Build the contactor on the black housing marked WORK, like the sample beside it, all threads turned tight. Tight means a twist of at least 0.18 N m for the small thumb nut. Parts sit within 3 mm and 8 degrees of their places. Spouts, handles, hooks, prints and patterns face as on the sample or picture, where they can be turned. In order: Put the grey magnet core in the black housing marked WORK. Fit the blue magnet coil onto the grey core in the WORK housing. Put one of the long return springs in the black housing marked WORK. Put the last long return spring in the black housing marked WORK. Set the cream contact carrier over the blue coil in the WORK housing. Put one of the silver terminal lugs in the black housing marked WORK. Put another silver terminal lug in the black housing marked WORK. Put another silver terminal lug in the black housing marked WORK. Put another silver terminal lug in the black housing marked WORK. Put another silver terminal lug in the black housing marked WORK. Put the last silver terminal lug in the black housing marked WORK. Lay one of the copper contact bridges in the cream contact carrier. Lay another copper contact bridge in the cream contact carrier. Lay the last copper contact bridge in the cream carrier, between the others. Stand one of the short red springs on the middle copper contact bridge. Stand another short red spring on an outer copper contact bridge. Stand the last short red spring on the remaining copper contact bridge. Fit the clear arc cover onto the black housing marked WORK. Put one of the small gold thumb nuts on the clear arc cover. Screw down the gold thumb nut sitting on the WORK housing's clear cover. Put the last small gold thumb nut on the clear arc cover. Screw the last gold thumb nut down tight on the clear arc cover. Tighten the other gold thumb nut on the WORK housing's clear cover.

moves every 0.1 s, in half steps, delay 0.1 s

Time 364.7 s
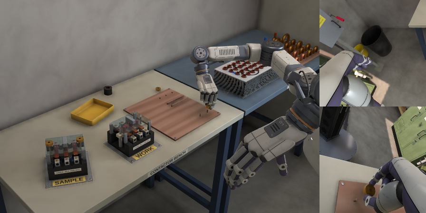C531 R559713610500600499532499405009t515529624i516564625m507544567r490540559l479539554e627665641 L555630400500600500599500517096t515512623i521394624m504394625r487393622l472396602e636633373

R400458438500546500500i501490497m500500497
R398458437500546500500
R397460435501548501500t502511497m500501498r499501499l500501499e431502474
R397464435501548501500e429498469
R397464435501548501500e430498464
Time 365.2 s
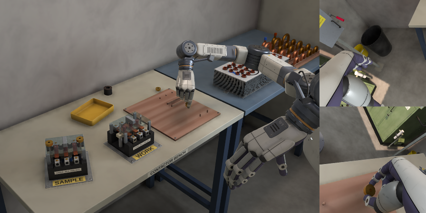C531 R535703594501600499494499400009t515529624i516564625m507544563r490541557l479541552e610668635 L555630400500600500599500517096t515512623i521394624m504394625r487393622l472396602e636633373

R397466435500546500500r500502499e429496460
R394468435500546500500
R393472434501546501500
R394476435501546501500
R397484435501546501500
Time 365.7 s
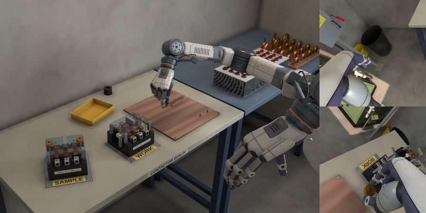C531 R510695579501600499457500410010t515530624i516564625m507545563r490543556l478542551e592666625 L555630400500600500599500517096t515512623i521394624m504394625r487393622l472396602e636633373

R401492440501544501500
R425508453501536501500e459490454
R451518472501524501500
R479518490500512503500
R493510498
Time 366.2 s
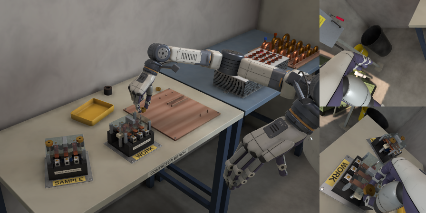C531 R490694566501600499431500427010t515530624i516564625m507545563r490543556l478542551e579664612 L555630400500600500599500517096t515512623i521394624m504394625r487393622l472396602e636633372

R500502500501502501500
hold
R500500500
hold
R500502503499500501500
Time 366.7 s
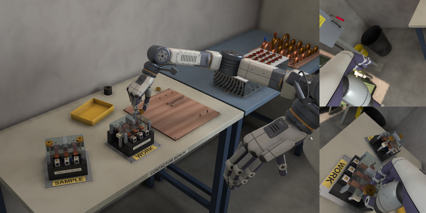C531 R489695566500600500430500429010t515530624i516564625m507545563r490543556l478542551e579664612 L555630400500600500599500517096t515512623i521394624m504394625r487393622l472396602e636633372

R500506503497500503500
R499510501
R500514500
R500514500
R500514500
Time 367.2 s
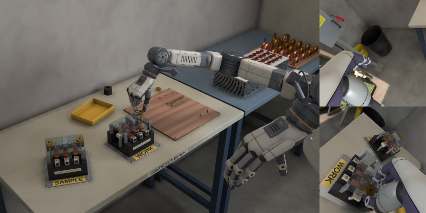C531 R489697566499600498430498429010t515530624i516564625m507545563r490543556l478542551e579665613 L555630400500600500599500517096t515512623i521394624m504394625r487393622l472396602e636633372

R500510500
R500508500
hold
R499502501
hold
R500502500
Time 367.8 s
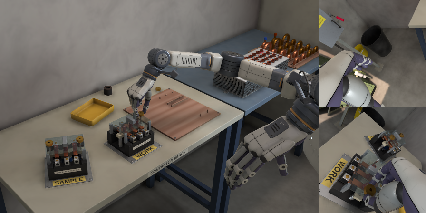C531 R489698566499600498430498429010t515530624i516564625m507545563r490543556l478542551e579666613 L555630400500600500599500517096t515512623i521394624m504394625r487393622l472396602e636633372

R500502500
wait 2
R500502500499506499500
R500502500499538499500
R500502500499572499500
R501502499500596500500
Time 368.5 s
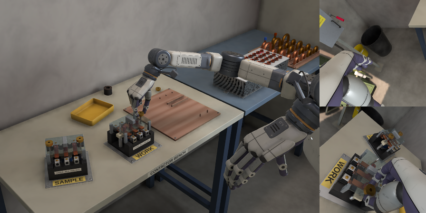C531 R489698566499600498428498431010t515530624i516564625m507545563r490543556l478542551e580666614 L555630400500600500599500517096t515512623i521394624m504394625r487393622l472396602e636633372

R501502499500602500500
R500502500500588500500t501506499i500494499e493498493
R500500500500552500500t501500500i500499500
R500500500500520500500t500498500i500502500
Rt501496500i501503500
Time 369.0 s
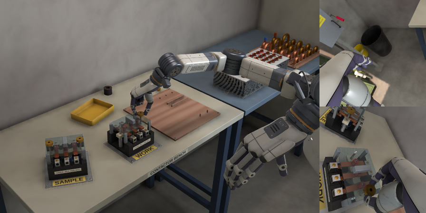C531 R489698566498600498400498495010t514530624i515565625m507545563r490543556l478542551e581664615 L555630400500600500599500517096t515512623i521394624m504394625r487393622l472396602e636633373

R500502500
hold
Ri499501500m500499505r500498504l500499501
Rt500499500i499501500m500498507r500499503l501498505
R500500489501500499500m500499509r500498507l500499504
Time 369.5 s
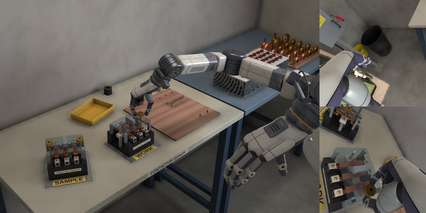C531 R489698566498600498400498499015t515526624i516568625m507545563r490543556l478542551e581664615 L555630400500600500599500517096t515512623i521394624m504394625r487393622l472396602e636633373

R499500465m500500506r500499504l500499503
R502500456502500496500t500501500i500498500m500501505r500499506l500499505
R515500475t500505499i500494499m500501501r500499503l501499503
R517500509t500501500i500499500m500500502r500500503l501500503
R509500536t500504499i500496499m499500500r500500501l501500500
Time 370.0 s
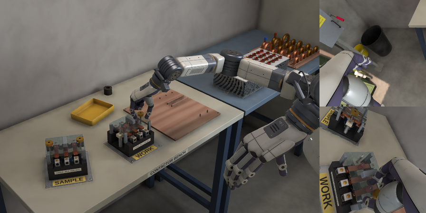C531 R490699560501600499400501499014t515526624i515567625m507544573r490540565l478539558e579664612 L555630400500600500599500517096t515512623i521394624m504394625r487393622l472396602e636633373

R500500547t500498500i500501500m499500501l500500501
R502502551t500503500i500495499m500500499r500500499l500500499
R503504555t501506499i500489498m500500497r500500497l500500498
R493504542t501509498i501484496l501500497
R480500522t501507498m500500497r500500497l501501497
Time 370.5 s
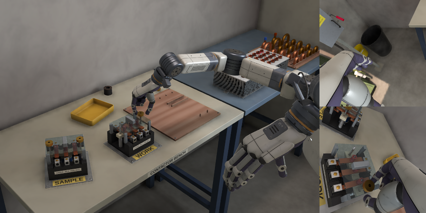C531 R491699569500600499400500499011t515530623i515568626m506543573r490540565l479539558e583665617 L555630399500600500599500517096t515512623i521394624m504394625r487393622l472396602e636633373

R468498498t500505499i501493498m500500497r500500497
R472500480i500498500m500500497r500500497l501501498
R489500466t499493502i498508503m500500504r500500504l500499504
R502500456t500491503i498511503m500500506
R500500445t504491503
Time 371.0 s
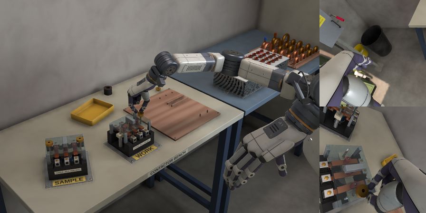C531 R486699570501600499400501499000t511535622i516556623m506543569r490540562l479540555e580665613 L555630400500600500599500517096t515512623i521394624m504394625r487393622l472396602e636633373

R497500442t507495502
R508502454t511502501
R522502476t509506499
R532502502t502504499e518494522
R526500522t498503499
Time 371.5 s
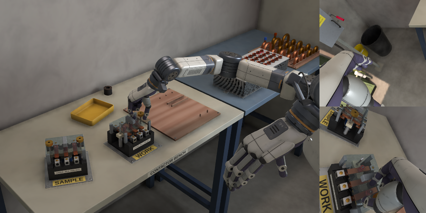C531 R488699559501600500400501499014t517526625i515565625m506543575r490540566l479539559e577665610 L555630399500600500599500517096t515512623i521394624m504394625r487393622l472396602e636633373

R511500534
R499502542
R500502552
R503502558i499497500
R493502545
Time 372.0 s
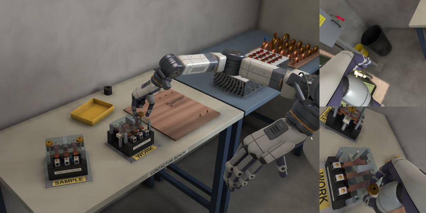C531 R490699566500600499400500498014t515528624i515571626m506543575r490540566l479539559e582665615 L555630399500600500599500517096t515512623i521394624m504394625r487393622l472396602e637633372

R478502521i500493499
R466502496i500498499
R472502480i500500499
R491500467i500501500
R504498458
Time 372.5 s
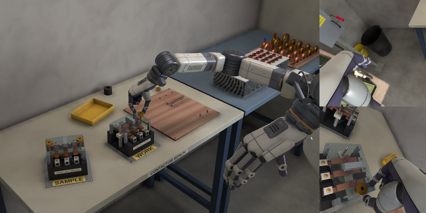C531 R486699570501600499400501499010t515528624i515564625m506543574r490540566l479539559e580665614 L555630400500600500599500517096t515512623i521394624m504394625r487393622l472396602e636633372

R500498448
R497500445t506503500
R507500455t508508500
R522502476t506510499e505496509
R532500502t501503500e519496520
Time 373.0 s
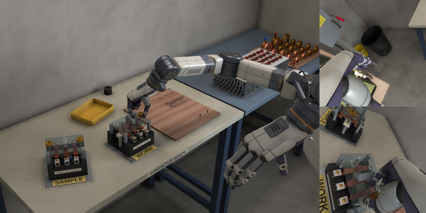C531 R487699560501600499400501499012t515527625i515564625m506543575r490540566l479539559e577665610 L555630399500600500599500517096t515512623i521394624m504394625r487393622l472396602e636633372

R526498522t499499500e522496526
R509500536t498498500
R498500544
R500502552
R504502557
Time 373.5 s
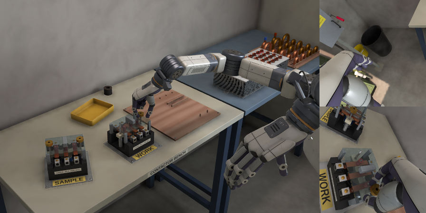C531 R491699563500600499400500498011t516529624i516566626m506543575r490540566l479539559e581665614 L555630399500600500599500517096t515512623i521394624m504394625r487393622l472396602e636633372

R493504545i499494499
R478502521i500493499
R466502496i500498500
R474502478
R491500467i500501500
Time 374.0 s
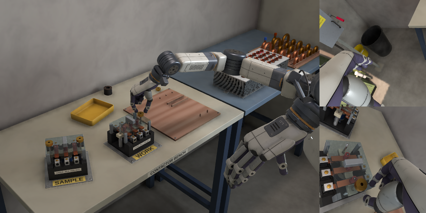C531 R488699572501600499400501499010t515529624i515564625m506543574r490540566l479539559e582665615 L555630400500600500599500517096t515512623i521394624m504394625r487393622l472396602e636633372

R504498458
R498498446
R497498445t506503500
R508500456t509507499e492494491
R522500479t506509499e505494509
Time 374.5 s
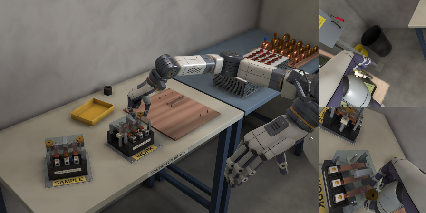C531 R487699562501600499400501499017t512522625i515564625m506543575r490540566l479539559e577665610 L556630400500600500599500517096t515512623i521394624m504394625r487393622l472396602e636633372

R531500504t501502500e519498520
R526500522t498500500e521502525
R509500533e518502522
R498500544e517500520
R500502552e522502523
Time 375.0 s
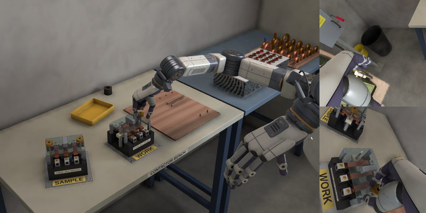C531 R491699562500600499400500499010t516529624i516565625m506543575r490540566l479539559e580665614 L555630400500600500599500517096t515512623i521394624m504394625r487393622l472396602e636633372

R503502558e522502523
R495502544i499493499e510502510
R478500521i500493499e492500494
R468502495i500498500e481498480
R474502478i500501500
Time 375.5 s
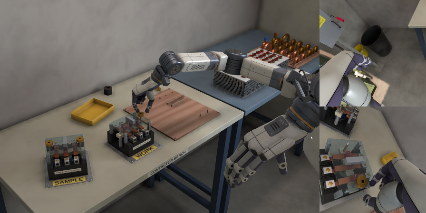C531 R490699572500600499400500499010t515529624i515564625m506543574r490540566l479539559e583665617 L556629400500600500599500517096t515512623i521394624m504394625r487393622l472396602e636633372

R489500466i500501500
R501498458i500501500
R500498448
R498500446t507502500
R507500455t509507500
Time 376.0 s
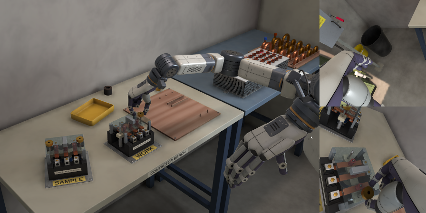C531 R487699567501600499400501499014t509525624i515564625m506543575r490540566l479539559e578665612 L555630401500600500599500517096t515512623i521394624m504394625r487393622l472396602e636633372

R520500478t507509499
R532500502t501503500
R528500520t499500500
R511500534t498499500
R498502544t498499500
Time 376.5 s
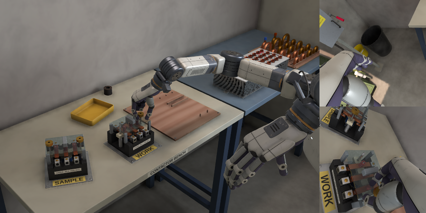C531 R491699561500600499400500499009t517530624i515564625m506543575r490540566l479539559e579665613 L555630400500600500599500517096t515512623i521394624m504394625r487393622l472396602e636633372

R500502552
R502504557
R493504545i499493499e508496512
R482502525i500493499e499494499
Ri500496499
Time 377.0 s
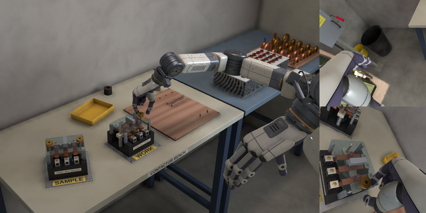C531 R491699571500600499400500499011t515529624i515566626m506543574r490540566l479539559e583666617 L555630400500600500599500517096t515512623i521394624m504394625r487393622l472396602e636633372

Ri500499500
Ri500501500
Ri500502500
R499500501
R487498495501500501500
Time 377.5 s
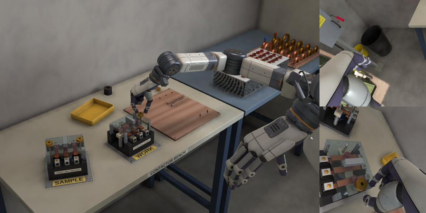C531 R489700572500600499400500499010t515529624i515563625m506543575r490540566l479539559e583665616 L555630400500600500599500517096t515512623i521394624m504394625r487393622l472396602e636633372

R479494487
R485494473
R498496460500502500500
R501500452
R496500446
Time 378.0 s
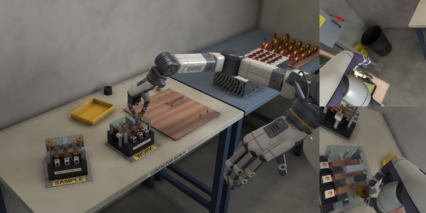C531 R486699569500600500400500499010t513529624i515564625m506544575r490540566l479539559e580665613 L555630400500600500599500517096t515512623i521394624m504394625r487393622l472396602e636633372

R503500451t509504500
R514500462t510510499
R526502489
R531500512t500502500
R519500532t498499500
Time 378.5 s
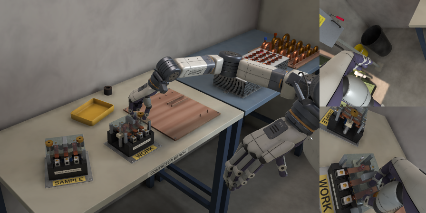C531 R489699559500600500400500500009t517530624i515564625m506544575r490540566l479539559e578665611 L555630399500600500599500517096t515512623i521394624m504394625r487393622l472396602e636633372

R503500541
R497502547
R504502557i499499500e523496527
R500502550e515496519
R487500532i499494499e500496503
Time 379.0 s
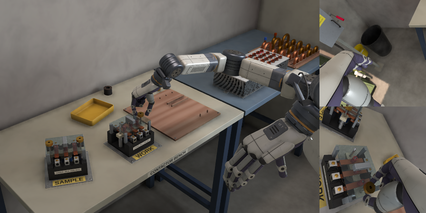C531 R490699568500600500400500500013t515529624i515570626m506543575r490540566l479539559e582665616 L555630399500600500599500517096t515512623i521394624m504394625r487393622l472396602e636633372

R470500506i500497500e485500484
R466502488i500499500e478500477
R481500471e481500477
R499500462e488496484
R503498453
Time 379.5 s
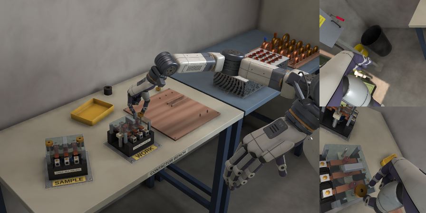C531 R486699571500600500400500500010t515529624i515564626m506543574r490540566l479539559e580665614 L555630400500600500599500517096t515512623i521394624m504394625r487393622l472396602e636633372

R497498445
R501498449t508504500
R514500462t510510500
R527502491
R532502511500500500500t500501500
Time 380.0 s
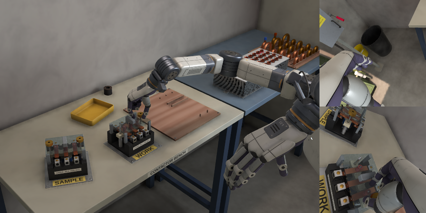C531 R487699560500600500400500500011t516528625i515564625m506543574r490540566l479539559e577664610 L555630399500600500599500517096t515512623i521394624m504394625r487393622l472396602e636633372

R519500529t498499500
R502500540
R497500547
R504500557
R500500552t499500500
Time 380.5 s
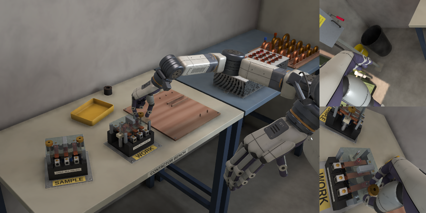C531 R490699565500600500400500499012t516529625i516569626m506543575r490540566l479539559e581665615 L555630399500600500599500517096t515512623i521394624m504394625r487393622l472396602e636633372

R485500534i500493499
R470500506i500498500
R468502487
R482500473
R499498462
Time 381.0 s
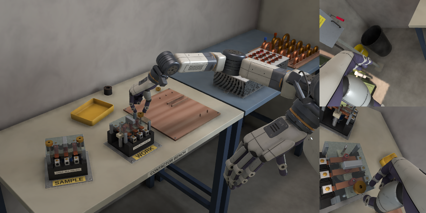C531 R487699571500600500400500500010t515529625i515564626m506543574r490540566l479539559e581665615 L555630400500600500599500517096t515512623i521394624m504394625r487393622l472396602e636633373

R503498453e483494483
R497500445t505500500e481494474
R501500449e485494481
R514500462t511509499e496500496
R527500491t505507499e510500513
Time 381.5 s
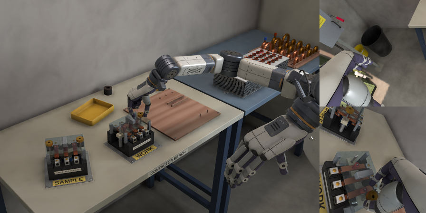C531 R487699562500600500400500500016t513523625i515565626m506543574r490540566l479539559e577665610 L556630400500600500599500517096t515512623i521394624m504394625r487393622l472396602e636633372

R531500512t500502500e519502523
R521500530t498500500e519500523
R502500540e519498520
R497500547
R503502558i499499499
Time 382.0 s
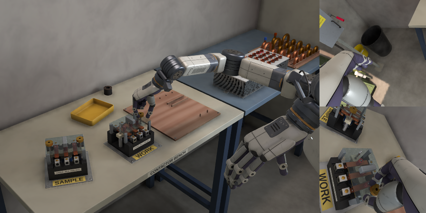C531 R491699562500600500400500499010t516529624i516565626m506543574r490540566l479539559e580665614 L556630400500600500599500517096t515512623i521394624m504394625r487393622l472396602e636633372

R502502551i499495498
R487500532i500494498
R470498506
R466500488i500500501
R482500473
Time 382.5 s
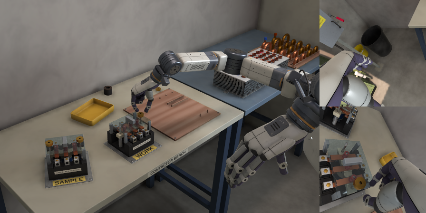C531 R489699573500600500400500500010t516529624i515564625m506543574r490540566l479539559e582665616 L556629400500600500599500517096t515512623i521394624m504394625r487393622l472396602e636633372

R499500462
R501498452
R496498443
R503500448t508502500
R517500457t511507500
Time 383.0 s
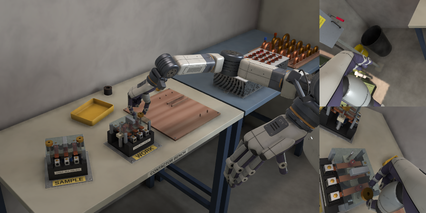C531 R486699566500600500400500500016t504523624i515565626m506543574r490540566l479539559e578665611 L555629401500600500599500517096t515512623i521394624m504394625r487393622l472396602e636633373

R527498477t515512500
R530500508t505505500
R518500530t501500500
R502500542t498498500
R499500548e518496522
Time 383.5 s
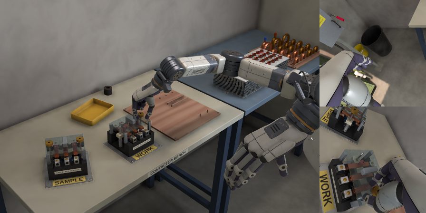C531 R491699562500600500400500500009t517530624i515565626m506543574r490540566l479539559e580665613 L555630400500600500599500517096t515512623i521394624m504394625r487393622l472396602e636633372

R504502557i499499499e523496527
R500502552i499495498e517498520
R488502536i500493498e501500504
R481500515i500497499
Ri500500501
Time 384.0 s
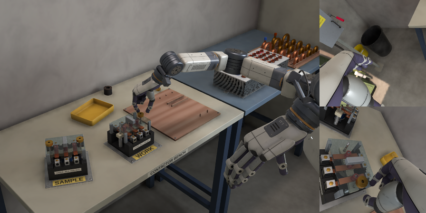C531 R490699573500600500400500500010t515529624i515564625m506543574r490540566l479539559e583665617 L556629401500600500599500517096t515512623i521394624m504394625r487393622l472396602e636633372

Ri500501501
hold
hold
hold
hold
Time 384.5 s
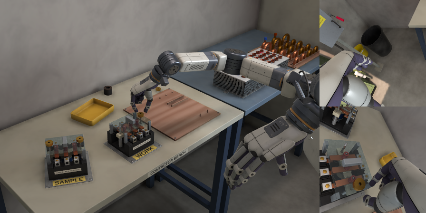C531 R489699573500600500400500500010t515529624i515565626m506543574r490540566l479539559e583665616 L555630400500600500599500517096t515512623i521394624m504394625r487393622l472396602e636633372

R499500499
R499500499
hold
hold
hold
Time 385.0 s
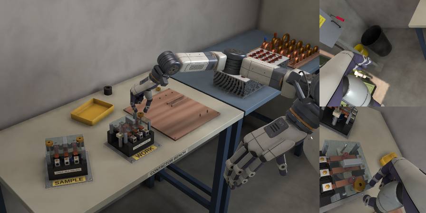C531 R488699572500600500400500500010t515529624i515565626m506543574r490540566l479539559e582665616 L555630400500600500599500517096t515512623i521394624m504394625r487393622l472396602e636633372

R501480501
R503466511t500495500i500505500
R507470548t500491500i500509500
R516494590
R521514618
R524524624
